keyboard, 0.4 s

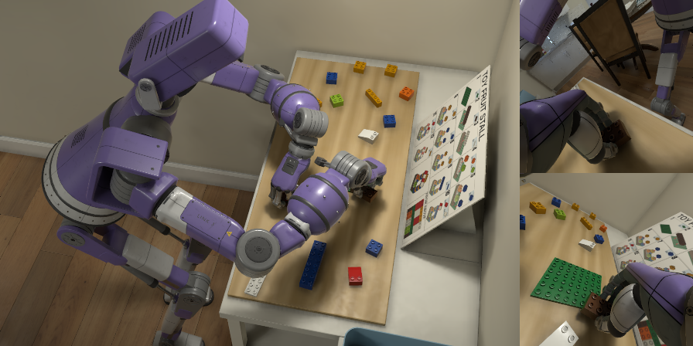R 197 1437 1063, 1 100 0, 66 0 75, 25, tips 15 26 124, 24 67 126, 6 67 125, -10 42 56. L -10 1464 1068, 0 100 0, 57 0 82, 25, tips 15 -27 124, 24 -67 125, 7 -67 125, -10 -42 56. Base. Camera 1498, -4 79 62, 100 5 0

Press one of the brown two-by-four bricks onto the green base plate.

R> a9 f9 w27 q14 x15 L> x15
